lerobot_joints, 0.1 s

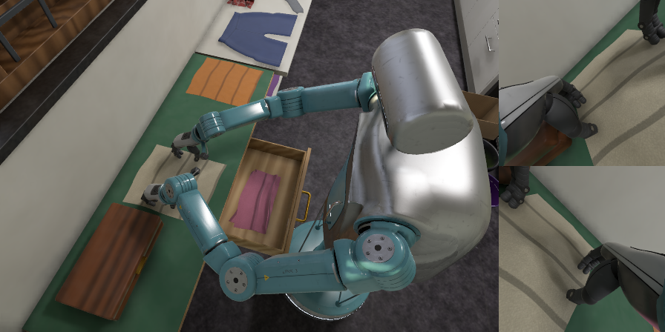R joints 68 7 -59 63 23 -70 48, 663 -56 797, -1 0 -100, 100 0 -1, 47, tips 15 16 124, 21 78 125, 4 78 125. L joints 66 19 -57 71 28 -69 44, 666 141 799, -1 0 -100, -100 -1 1, 48, tips 15 -15 125, 21 -78 126, 4 -78 125. Torso joints 241. Base. Camera 312 463 1696, 12 -52 -85, -96 -29 4
{"right_j1.pos": 68.0, "right_j2.pos": 7.1, "right_j3.pos": -59.3, "right_j4.pos": 63.0, "right_j5.pos": 23.3, "right_j6.pos": -69.6, "right_j7.pos": 48.4, "right_grip.pos": 49, "right_thumb_x.pos": 15.3, "right_thumb_y.pos": 15.6, "right_thumb_z.pos": 124.2, "right_index_x.pos": 21.4, "right_index_y.pos": 77.9, "right_index_z.pos": 125.3, "right_middle_x.pos": 3.8, "right_middle_y.pos": 77.9, "right_middle_z.pos": 125.2, "left_j1.pos": 65.9, "left_j2.pos": 19.1, "left_j3.pos": -56.6, "left_j4.pos": 70.9, "left_j5.pos": 28.3, "left_j6.pos": -68.6, "left_j7.pos": 43.9, "left_grip.pos": 50, "left_thumb_x.pos": 15.1, "left_thumb_y.pos": -14.7, "left_thumb_z.pos": 124.8, "left_index_x.pos": 21.3, "left_index_y.pos": -77.9, "left_index_z.pos": 125.7, "left_middle_x.pos": 4.0, "left_middle_y.pos": -78.2, "left_middle_z.pos": 125.4, "t1.pos": 240.7, "forward.pos": 0.0, "left.pos": 0.0, "turn_left.pos": 0.0}

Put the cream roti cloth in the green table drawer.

{"right_j1.pos": 67.6, "right_j2.pos": 6.8, "right_j3.pos": -59.4, "right_j4.pos": 61.8, "right_j5.pos": 22.9, "right_j6.pos": -68.5, "right_j7.pos": 48.3, "right_grip.pos": 50, "right_thumb_x.pos": 15.1, "right_thumb_y.pos": 14.9, "right_thumb_z.pos": 124.2, "right_index_x.pos": 21.3, "right_index_y.pos": 78.0, "right_index_z.pos": 125.2, "right_middle_x.pos": 3.7, "right_middle_y.pos": 77.8, "right_middle_z.pos": 125.2, "left_j1.pos": 65.4, "left_j2.pos": 18.8, "left_j3.pos": -56.8, "left_j4.pos": 69.9, "left_j5.pos": 27.9, "left_j6.pos": -67.5, "left_j7.pos": 43.8, "left_grip.pos": 51, "left_thumb_x.pos": 15.1, "left_thumb_y.pos": -15.0, "left_thumb_z.pos": 124.8, "left_index_x.pos": 21.3, "left_index_y.pos": -77.6, "left_index_z.pos": 125.7, "left_middle_x.pos": 4.0, "left_middle_y.pos": -78.1, "left_middle_z.pos": 125.4, "t1.pos": 240.6, "forward.pos": -0.2, "left.pos": -0.3, "turn_left.pos": 0.0}
